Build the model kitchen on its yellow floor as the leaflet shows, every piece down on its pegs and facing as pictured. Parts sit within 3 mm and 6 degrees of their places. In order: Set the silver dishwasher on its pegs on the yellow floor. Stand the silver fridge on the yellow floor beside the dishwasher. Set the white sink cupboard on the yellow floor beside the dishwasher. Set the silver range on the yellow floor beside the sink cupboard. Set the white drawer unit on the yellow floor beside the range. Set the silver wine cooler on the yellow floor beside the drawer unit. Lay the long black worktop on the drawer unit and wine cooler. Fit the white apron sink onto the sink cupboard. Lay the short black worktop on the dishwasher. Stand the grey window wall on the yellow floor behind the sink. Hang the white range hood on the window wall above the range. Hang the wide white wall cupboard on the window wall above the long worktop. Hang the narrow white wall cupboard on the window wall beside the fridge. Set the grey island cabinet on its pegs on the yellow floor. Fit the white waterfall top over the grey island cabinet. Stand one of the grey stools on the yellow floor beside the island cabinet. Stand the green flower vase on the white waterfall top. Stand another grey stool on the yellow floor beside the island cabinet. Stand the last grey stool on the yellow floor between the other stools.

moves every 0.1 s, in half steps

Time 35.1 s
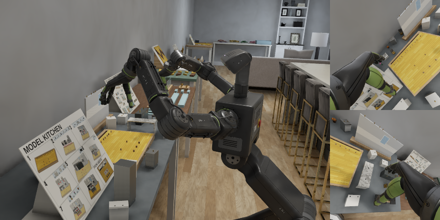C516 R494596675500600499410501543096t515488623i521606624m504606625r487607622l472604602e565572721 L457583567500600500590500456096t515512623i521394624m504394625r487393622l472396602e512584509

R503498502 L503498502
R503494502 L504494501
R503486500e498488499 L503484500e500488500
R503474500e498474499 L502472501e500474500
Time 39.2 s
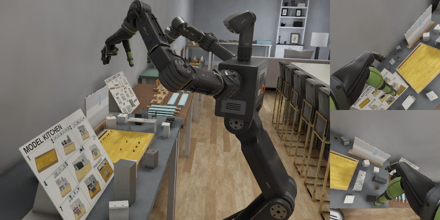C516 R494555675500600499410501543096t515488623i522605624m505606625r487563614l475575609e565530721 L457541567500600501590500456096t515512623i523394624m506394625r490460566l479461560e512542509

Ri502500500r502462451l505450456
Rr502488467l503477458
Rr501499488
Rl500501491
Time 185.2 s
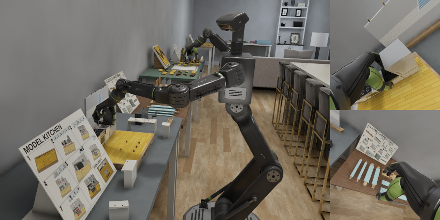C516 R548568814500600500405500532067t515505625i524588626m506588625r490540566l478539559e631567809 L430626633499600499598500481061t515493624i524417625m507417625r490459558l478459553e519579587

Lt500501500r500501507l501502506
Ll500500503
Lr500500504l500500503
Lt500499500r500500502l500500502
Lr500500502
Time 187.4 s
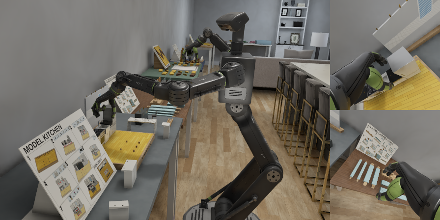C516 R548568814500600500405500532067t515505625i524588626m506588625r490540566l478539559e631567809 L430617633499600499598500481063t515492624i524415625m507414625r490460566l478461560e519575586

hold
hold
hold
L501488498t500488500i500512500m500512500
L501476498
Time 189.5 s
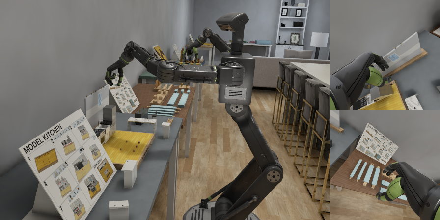C516 R548568815500600500405500532067t515505625i524588626m506588625r490540566l478539559e631567809 L435587685500600499599500484023t515473625i523434626m506434625r490460566l479461559e506559622

hold
hold
B501501500
B508506500
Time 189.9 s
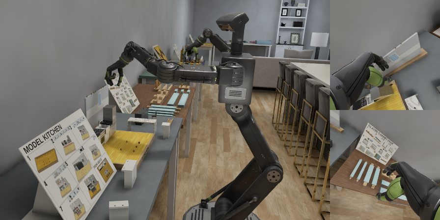C516 R548568814500600500405500532067t515505625i524588626m506588625r490540566l478539559e631567809 L435587685500600499599500484023t515473625i523434626m506434625r490460566l479461559e506559622

B519514499
B531523498
B539529498
B542530498
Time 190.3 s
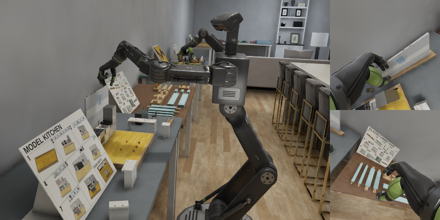C516 R536568808500600500405500533067t515505625i524588626m506588625r490540566l478539559e618567802 L423586678499600499599501483023t515473625i523434626m506434625r490460566l479461559e492559615

B537527499
B528520499
B514510499
hold
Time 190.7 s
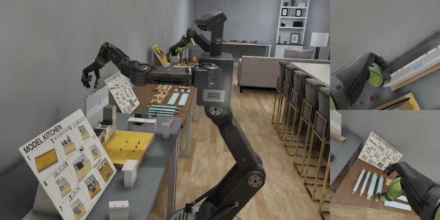C516 R520568800501600501406501533067t515505625i524588626m506588625r490540566l478539559e605568795 L406588671500600500599499483023t515473625i523434626m506434625r490460566l479461559e478559608

hold
hold
hold
hold
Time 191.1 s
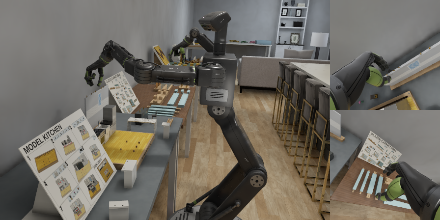C516 R525568802499600500406499533067t515505625i524588626m506588625r490540566l478539559e606567795 L410586673499600499598501483023t515473625i523434626m506434625r490460566l479461559e479559609

hold
hold
hold
hold
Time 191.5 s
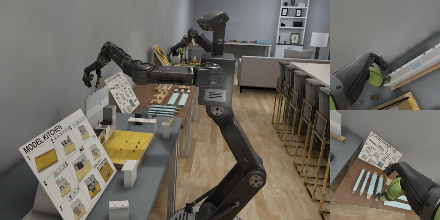C516 R522568801500600500406500533067t515505625i524588626m506588625r490540566l478539559e605567795 L408587672500600499599500483023t515473625i523434626m506434625r490460566l479461559e478559609

hold
hold
hold
hold
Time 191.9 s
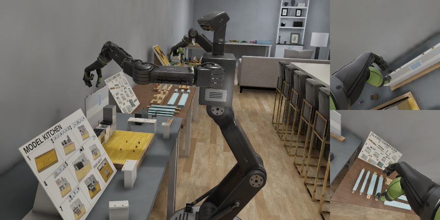C516 R523568801500600500406500533067t515505625i524588626m506588625r490540566l478539559e605567795 L409587672500600499599500483023t515473625i523434626m506434625r490460566l479461559e478559609

hold
hold
L504498508
L504498522
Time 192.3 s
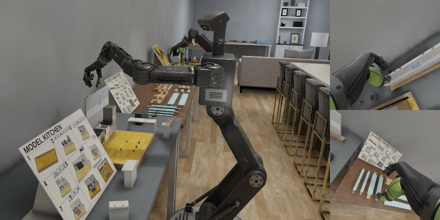C516 R523568801500600500406500533067t515505625i524588626m506588625r490540566l478539559e605567795 L409587673500600499599500483023t515473625i523434626m506434625r490460566l479461559e478559610

L504500539
L506502555
L508508559502498501500
L508512552
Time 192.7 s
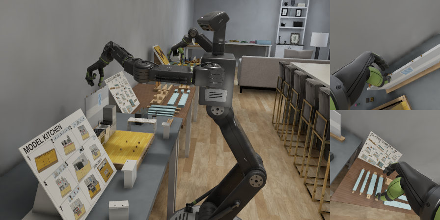C516 R523568801500600500406500533067t515505625i524588626m506588625r490540566l478539559e605567795 L410588684500600500599500483023t515473625i523434626m506434625r490460566l479461559e479558620

L505516531
L504516512
L503512502
L503506500
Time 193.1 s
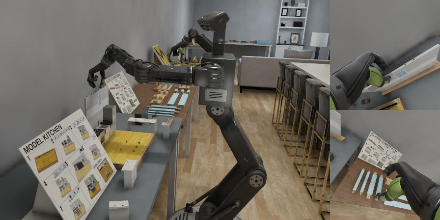C516 R523568801500600500406500533067t515505625i524588626m506588625r490540566l478539559e605567795 L410592689500600500599500484023t515473625i523434626m506434625r490460566l479461559e479560624

hold
hold
hold
hold
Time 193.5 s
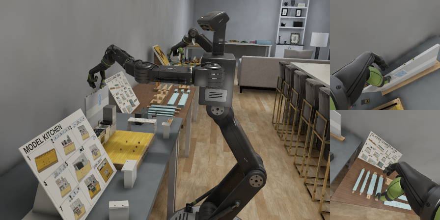C516 R523568801500600500406500533067t515505625i524588626m506588625r490540566l478539559e605567795 L410592690500600500599500484023t515473625i523434626m506434625r490460566l479461559e479560624

hold
hold
L501496496
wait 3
L502506497t500493500i500506500m500505500
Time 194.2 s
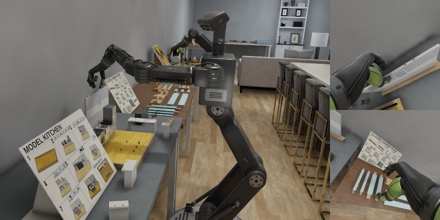C516 R523568801500600500406500533067t515505625i524588626m506588625r490540566l478539559e605567795 L410592689499600500599501484023t515472625i523434626m506434625r490460566l479461559e479560624

L501516496501500498500
L500528497i500507500m500505500
L500536497t500494500i500507500m500505500
L501532498t500495500i500506500m500505500
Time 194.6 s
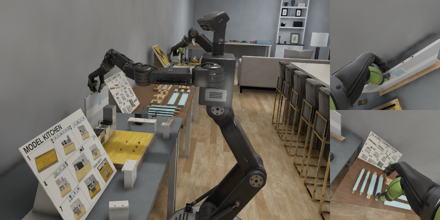C516 R523568801500600500406500533067t515505625i524588626m506588625r490540566l478539559e605567795 L410598689500600500599500484009t515465625i524442626m506440626r490460566l479461559e479564623

L502520497t500494500i500507500m500505500
L502510497t500499499i500502499m500506500
Lt500496499i500505499m500502500
Lt501490496i499507497m500503498r500500499l500500499
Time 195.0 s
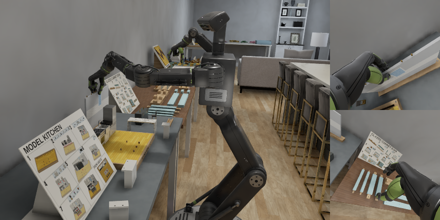C516 R523568801500600500406500533067t515505625i524588626m506588625r490540566l478539559e605567795 L409601689500600500599500484005t515465625i524445627m506445626r490460566l479461559e479565623

Lt501483495i498508497m500504497r500500497l500500497
Lt502481493i497510496m500506496l501500497
Lt502482494r500500497
Lr500500497l501499498
L504494498l500500498
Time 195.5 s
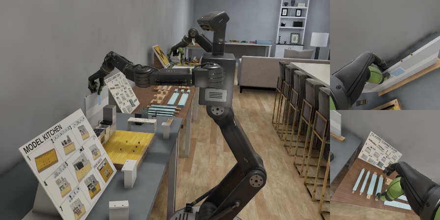C516 R523568801500600500406500533067t515505625i524588626m506588625r490540566l478539559e605567795 L409601689500600500599500484003t515463625i524445626m507445625r490460562l479460556e479565623

L504488498r500500497l500500498
L501476498r500500497l500500498
L502462494e498472503
L505450479r500499497l500499498
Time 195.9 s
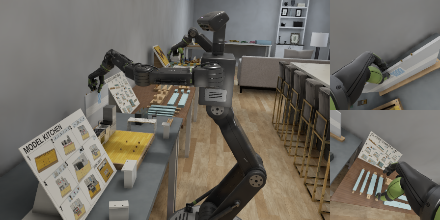C516 R522568801500600500406500533067t515505625i524588626m506588625r490540566l478539559e605567795 L409597689500600500599500484003t515463625i524445626m507444625r490460559l479460553e479563623

L507442459
L508438432
L509432414m499507497r500499499l500499499
L511434400
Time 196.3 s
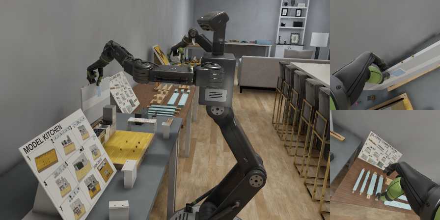C516 R523568801500600500406500533067t515505625i524588626m506588625r490540566l478539559e605567795 L411585676500600500599500484003t515463625i524445626m507444625r490459557l478459552e478558611

L513436394
L513436390r499498499
L514436393e517476427
L512434392e522472430
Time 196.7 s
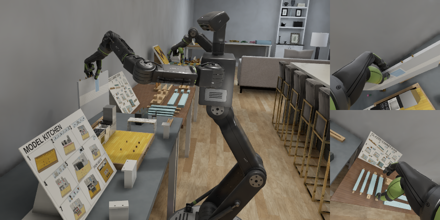C516 R523568801500600500406500533067t515505625i524588626m506588625r490540566l478539559e605567795 L413573656500600500599500484003t515463625i524445626m507444625r490458556l478458551e481554593

L513436390e524474434
L513438390
L513438394
L511452403
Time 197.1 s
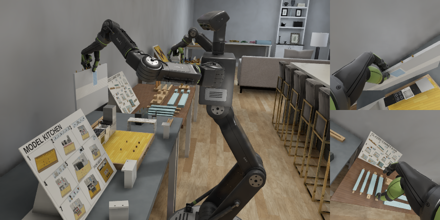C516 R523568801500600500406500533067t515505625i524588626m506588625r490540566l478539559e606567795 L416558629500600501599500483003t515463625i524445626m507444625r490457556l478458551e487549579

L508466418
L507484444
L507498466
L504504483
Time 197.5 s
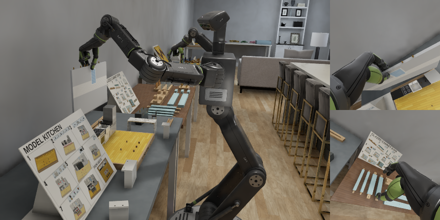C516 R523568801500600500406500533067t515505625i524588626m506588625r490540566l478539559e606567795 L417554617500600500599500483003t514463625i524445626m507444625r490457556l478458551e491549573

R501498498 L501504496t504483494m499508496
hold
L503498500
hold
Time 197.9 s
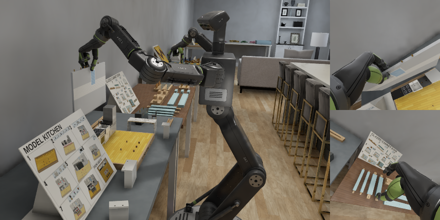C516 R522568801500600500406500533067t515505625i524588626m506588625r490540566l478539559e606567795 L417556616500600500599500483003t515463625i524445626m506444625r490457556l478458551e491549572

hold
hold
hold
hold
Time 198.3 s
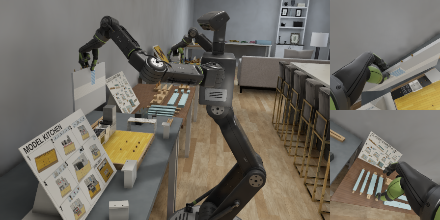C516 R522568801500600500406500533067t515505625i524588626m506588625r490540566l478539559e606567795 L417556616500600500599500484003t515463625i524445626m506444625r490457556l478458551e491549572

hold
hold
hold
L503498500
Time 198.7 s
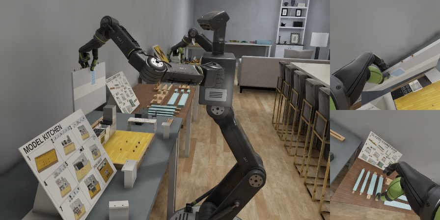C516 R522568801500600500406500533067t515505625i524588626m506588625r490540566l478539559e606567795 L417556616500600500599500484003t515463625i524445626m506444625r490457556l478458551e491549572

hold
hold
hold
L504496498502498501500
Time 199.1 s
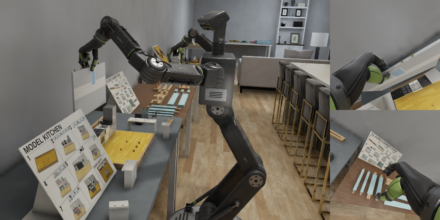C516 R522568801500600500406500533067t515505625i524588626m506588625r490540566l478539559e606567795 L417556616500600500599500484003t515463625i524445626m506444625r490457556l478458551e491550572

L504500498503498502500
L503506495505496503500
L503514495508496503500
L503534495509496501500
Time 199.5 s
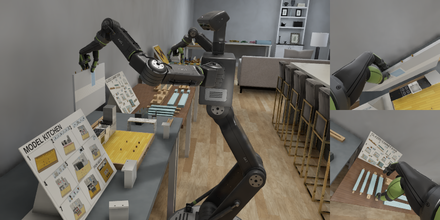C516 R522568801500600500406500533067t515505625i524588626m506588625r490540566l478539559e606567795 L417557616498600503599502486003t515463625i524445626m506444625r490457556l478458551e492552570

L502554497507498500500
L501568496504498501500e518534474
L501580496506500499500
L503580495506500499500
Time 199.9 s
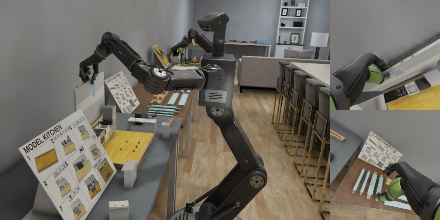C516 R522569801500600500406500533067t515505625i524588626m506588625r490540566l478539559e605568795 L417573616498600508599503488003t515463625i524445626m506444625r490457556l478458551e495560565

L503572495506500499500
L503560495
L504544498503500500500
L507530497502500501500
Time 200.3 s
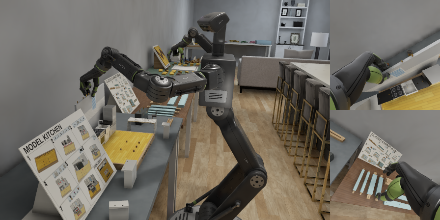C516 R522568801500600500406500533067t515505625i524588626m506588625r490540566l478539559e605568795 L417586615499599511599502488003t515463625i524445626m506444625r490457556l478458551e498566561

L507522497
L506512499
L506508499
hold
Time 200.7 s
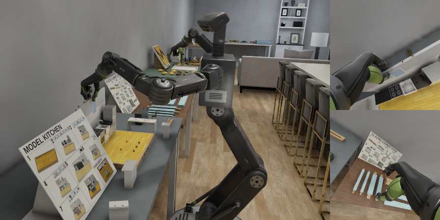C516 R522568801500600500406500533067t515505625i524588626m506588625r490540566l478539559e605568795 L418591615499599511599503488003t515463625i524445626m506444625r490457556l478458551e499568560

hold
hold
hold
hold
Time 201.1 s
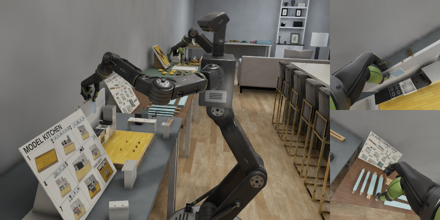C516 R522568801500600500406500533067t515505625i524588626m506588625r490540566l478539559e605568795 L418592615499599511599503488003t515463625i524445626m506444625r490457556l478458551e499568560

hold
hold
hold
L502498497
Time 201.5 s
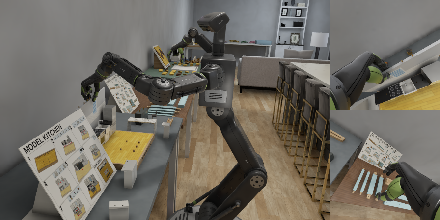C516 R522568801500600500406500533067t515505625i524588626m506588625r490540566l478539559e605568795 L418592615499599511599503488003t515463625i524445626m506444625r490457556l478458551e499568560

L503502495
L505504496500502497500
L505502496
L502502497501502496500
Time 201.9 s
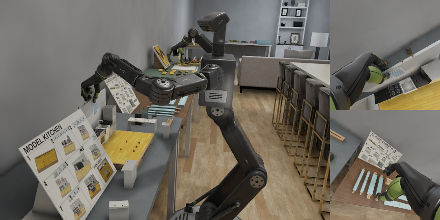C516 R522568801500600500406500533067t515505625i524588626m506588625r490540566l478539559e605568795 L419593615500599511599501487003t515463625i524445626m506444625r490457556l478458551e500569560

L502502497500500493500
L504500498499500492500
L506500499499502492500
L506500499499502492500
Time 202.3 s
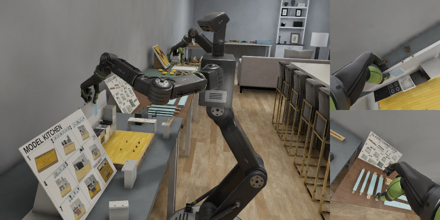C516 R522568801500600500406500533067t515505625i524588626m506588625r490540566l478539559e605568795 L419594614505599510599496486003t515463625i524445626m506444625r490457556l478458551e498568561

L504500498
L504500498500500500500i498511495m500506497
L505502496501498506500
L505502496503498509500
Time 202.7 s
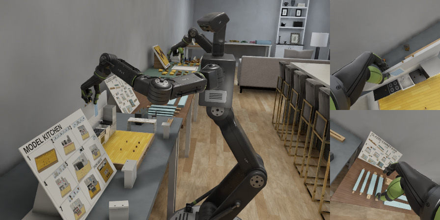C516 R522568801500600500406500533067t515505625i524588626m506588625r490540566l478539559e605568795 L420595614506599510599495486003t515463625i525445626m506444625r490457556l478458551e499569561

L506500499501500508500
L504498501501500506500
hold
hold
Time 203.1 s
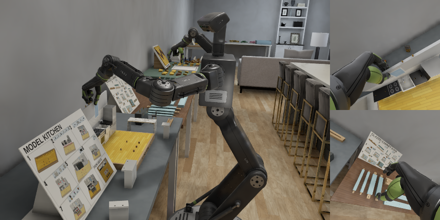C516 R523568801500600500406500533067t515505625i524588626m506588625r490540566l478539559e605568795 L420596614502599511599499487003t516463625i525445626m507444625r490457556l478458551e500570559

L501496498
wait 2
L502496497
L502496494
L501496491
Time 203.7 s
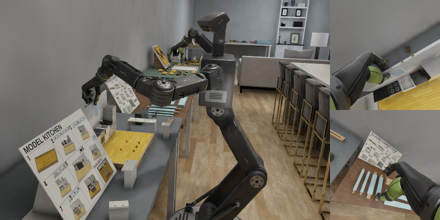C516 R522568801500600500406500533067t515505625i524588626m506588625r490540566l478539559e605568795 L420596614502599511599499486003t516463625i525445626m507444625r490457556l478458551e500570559

L500496490
L501494488
L501494488500500503500
L501496491499500502500
